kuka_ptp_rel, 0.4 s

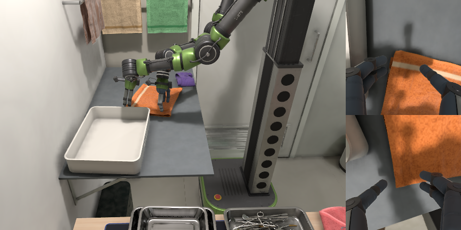R joints -38 17 72 23 -62 137, 482 130 67, -3 -9 -100, -26 -96 9, 60, tips 0 -39 145, 12 38 146, -12 38 146. L joints -5 28 52 47 -75 75, 660 81 68, 19 -11 -97, -10 -99 9, 61, tips 0 40 145, 12 -38 146, -12 -38 147. Torso joints 845. Base. Camera 465 1296 781, -2 -83 -56, -100 3 -1

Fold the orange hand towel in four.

R: PTP_REL {A1 -0.02, A2 -0.01, A3 -1.34, A4 0.27, A5 1.24, A6 -0.57}
R: GRIP(63.4)
R: SET_thumb({thumb_x 0.0, thumb_y -1.8, thumb_z 0.0})
R: SET_index({index_x 0.0, index_y 1.9, index_z 0.1})
R: SET_middle({middle_x 0.0, middle_y 1.6, middle_z 0.0})
L: PTP_REL {A1 0.08, A2 0.54, A3 -2.18, A4 0.31, A5 0.31, A6 -1.61}
L: GRIP(64.4)
L: SET_thumb({thumb_x 0.0, thumb_y 1.6, thumb_z -0.1})
L: SET_index({index_x 0.0, index_y -1.6, index_z 0.0})
L: SET_middle({middle_x 0.0, middle_y -2.1, middle_z -0.1})
